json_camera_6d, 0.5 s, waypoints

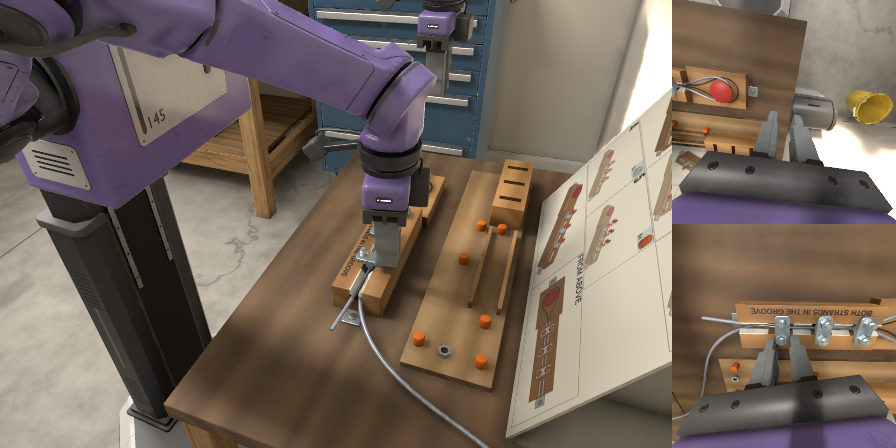R 66 32 636, 5 80 60, 19 -60 78, 20. L 169 -232 839, 5 80 60, 43 -56 71, 20. Base. Camera 472, -5 -80 -60
{"right": {"position": [0.066, 0.032, 0.636], "rotation": [-0.981, -0.075, 0.179, 0.188, -0.600, 0.778], "gripper": 0.020}, "left": {"position": [0.169, -0.232, 0.839], "rotation": [-0.903, -0.218, 0.371, 0.427, -0.562, 0.708], "gripper": 0.020}, "base": [0.000, 0.000, 0.000]}

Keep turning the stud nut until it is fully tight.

{"right": {"position": [0.065, 0.027, 0.642], "rotation": [-0.812, 0.383, -0.440, -0.581, -0.467, 0.666], "gripper": 0.000}, "left": {"position": [0.169, -0.232, 0.839], "rotation": [-0.903, -0.219, 0.371, 0.427, -0.562, 0.708], "gripper": 0.020}, "base": [0.000, 0.000, 0.000]}
